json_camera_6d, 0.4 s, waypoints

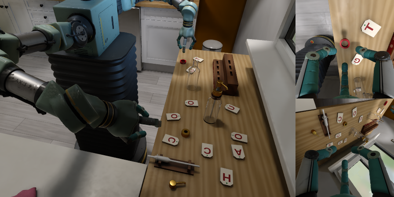R 0 72 579, 60 22 77, 48 -87 -13, 43, tips 0 -32 147, 24 14 147, -24 14 147. L 241 -325 1317, 0 77 64, 97 -15 18, 53, tips 0 40 146, 28 -16 145, -28 -16 145. Base. Camera 701, 0 -77 -64
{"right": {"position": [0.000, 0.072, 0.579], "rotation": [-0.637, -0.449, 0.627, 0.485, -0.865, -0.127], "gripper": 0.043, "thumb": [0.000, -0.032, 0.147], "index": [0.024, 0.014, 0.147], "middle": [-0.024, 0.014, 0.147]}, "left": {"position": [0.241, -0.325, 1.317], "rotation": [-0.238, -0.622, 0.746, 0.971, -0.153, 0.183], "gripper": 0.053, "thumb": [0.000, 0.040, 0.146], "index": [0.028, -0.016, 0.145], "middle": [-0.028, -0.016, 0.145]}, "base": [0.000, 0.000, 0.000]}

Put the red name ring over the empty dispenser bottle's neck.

{"right": {"position": [0.001, 0.103, 0.581], "rotation": [-0.779, 0.000, 0.626, 0.190, -0.953, 0.236], "gripper": 0.029, "thumb": [0.000, -0.024, 0.145], "index": [0.017, 0.010, 0.144], "middle": [-0.017, 0.010, 0.145]}, "left": {"position": [0.241, -0.317, 1.324], "rotation": [-0.239, -0.622, 0.746, 0.971, -0.153, 0.184], "gripper": 0.056, "thumb": [0.000, 0.037, 0.147], "index": [0.031, -0.017, 0.146], "middle": [-0.031, -0.018, 0.146]}, "base": [0.000, 0.000, 0.000]}
